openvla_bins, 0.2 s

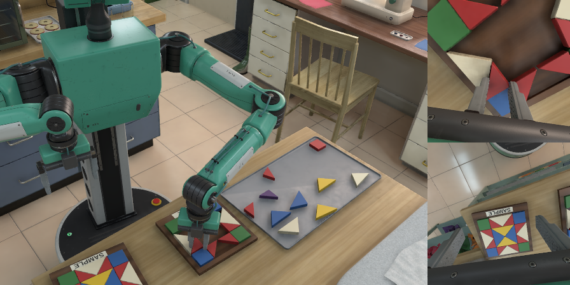R -364 98 1166, -4 78 62, 86 -29 41, 110. L -44 291 1307, -4 78 62, 99 11 -8, 30. Base. Camera 1853, 4 -79 -62

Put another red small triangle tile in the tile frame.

128 128 128 128 128 128 255 128 128 128 128 128 128 104 128 128 128
